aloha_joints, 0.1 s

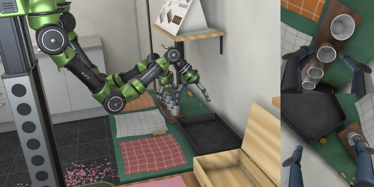R joints -11 27 95 -26 -85 -144, 669 -154 124, 9 0 -100, -86 50 -7, 126, tips 0 -75 146, 12 74 147, -12 74 147. L joints -24 19 97 -28 -86 -139, 592 50 61, 0 0 -100, 93 38 0, 59, tips 0 39 146, 12 -37 147, -12 -37 147. Torso joints 568. Base. Camera 260 -1405 695, 12 92 -37, 98 -16 -10
[-0.419, 0.339, 1.686, -0.487, -1.501, -2.431, 0.46, 0.000, 0.039, 0.146, 0.012, -0.037, 0.147, -0.012, -0.037, 0.147, -0.199, 0.474, 1.653, -0.452, -1.484, -2.516, 1.00, 0.000, -0.075, 0.146, 0.012, 0.074, 0.147, -0.012, 0.074, 0.147, 0.568, 0.000, 0.000, 0.000]

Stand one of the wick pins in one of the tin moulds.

[-0.417, 0.350, 1.714, -0.480, -1.536, -2.448, 0.28, 0.000, 0.026, 0.146, 0.012, -0.025, 0.147, -0.012, -0.025, 0.147, -0.172, 0.465, 1.674, -0.402, -1.497, -2.474, 0.86, 0.000, -0.063, 0.146, 0.012, 0.061, 0.147, -0.012, 0.061, 0.147, 0.568, 0.000, 0.000, 0.000]
